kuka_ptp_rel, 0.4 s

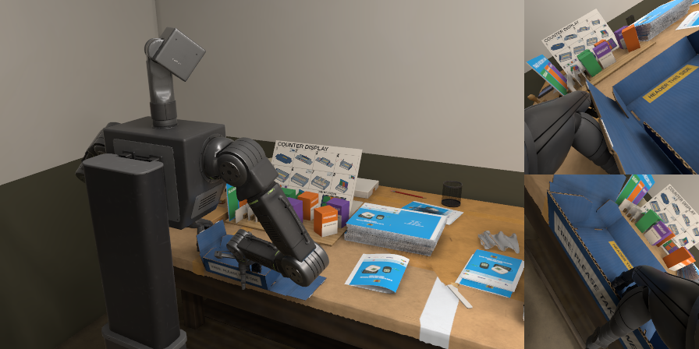R joints 11 32 -71 110 -10 -64 61, 324 -39 815, -2 -1 -100, 95 32 -2, 79, tips 13 -6 104, 17 83 105, 3 88 104, -10 77 102, -23 78 91. L joints 37 59 -88 114 -1 -40 93, 403 169 864, 3 -24 -97, -99 11 -6, 81, tips 13 17 101, 17 -90 104, 4 -92 104, -11 -92 101, -23 -88 85. Torso joints 859. Base. Camera -857 -834 1672, 81 49 -33, 51 -86 -3

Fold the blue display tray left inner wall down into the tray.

R: GRIP(64.0)
L: PTP_REL {A1 16.63, A2 -10.80, A3 -8.31, A4 -17.56, A5 40.97, A6 0.93, A7 -26.01}
L: GRIP(72.5)
L: SET_thumb({thumb_x 0.0, thumb_y -14.0, thumb_z 2.4})
L: SET_index({index_x -0.3, index_y 8.4, index_z 2.0})
L: SET_middle({middle_x -0.3, middle_y 4.6, middle_z 0.4})
